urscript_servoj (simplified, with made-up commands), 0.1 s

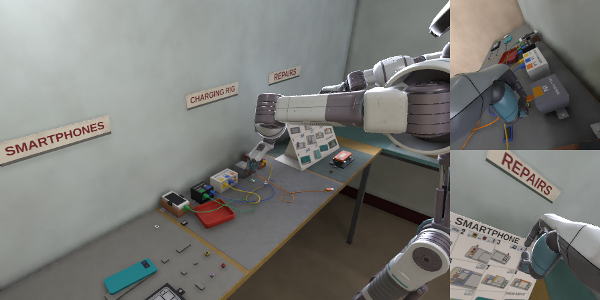R joints 114 72 -123 109 34 -42 79, 718 -445 284, 26 0 -96, 95 -17 26, 4, tips 24 41 133, 27 76 136, 9 54 93. L joints 87 11 -115 65 74 -97 167, 723 95 40, 9 6 -99, 26 -96 -3, 0, tips 23 -53 132, 27 -69 138, 9 -55 86. Torso joints 558. Base. Camera -235 1059 825, 70 -57 -44, -63 -78 0
right: servoj([1.9933, 1.2588, -2.1496, 1.8959, 0.5916, -0.7257, 1.3783])
right: rq_move(247)
right: set_thumb([0.024, 0.041, 0.133])
right: set_index([0.027, 0.076, 0.136])
right: set_middle([0.009, 0.054, 0.093])
left: servoj([1.5185, 0.1871, -2.0006, 1.1333, 1.2974, -1.6897, 2.9183])
left: rq_move(255)
left: set_thumb([0.023, -0.053, 0.132])
left: set_index([0.027, -0.069, 0.138])
left: set_middle([0.009, -0.055, 0.086])
set_torso([0.558])
set_base([0.000, 0.000, 0.0000])

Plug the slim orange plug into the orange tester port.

right: servoj([1.9911, 1.2558, -2.1503, 1.8924, 0.5921, -0.7240, 1.3792])
right: rq_move(246)
right: set_thumb([0.024, 0.040, 0.134])
left: servoj([1.5185, 0.1877, -1.9990, 1.1353, 1.2945, -1.6908, 2.9168])
left: rq_move(254)
left: set_thumb([0.025, -0.048, 0.132])
left: set_index([0.028, -0.068, 0.135])
left: set_middle([0.009, -0.055, 0.089])
set_base([0.000, 0.000, 0.0001])
